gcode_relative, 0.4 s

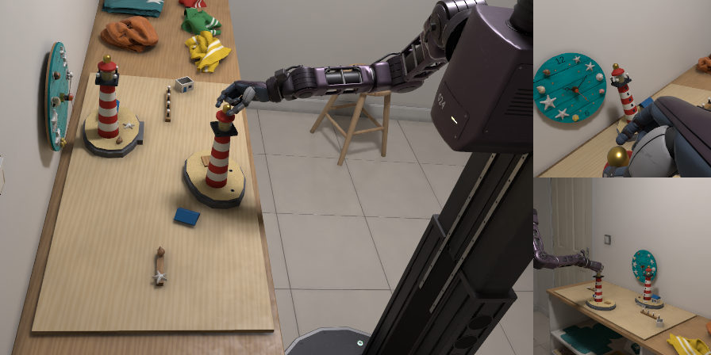R 478 -339 275, 70 48 -53, 56 -83 0, 14, tips 10 21 104, 13 59 106, 6 37 62, -8 34 55, -18 33 50. Base. Camera 669 784 1032, -22 -74 -64, -98 14 17

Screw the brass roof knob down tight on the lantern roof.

G91 G1 X-4.5 Y3.7 Z0.8 A0.0 B0.0 C0.0 S8.5
M100 (thumb) 0.9 -1.2 0.1
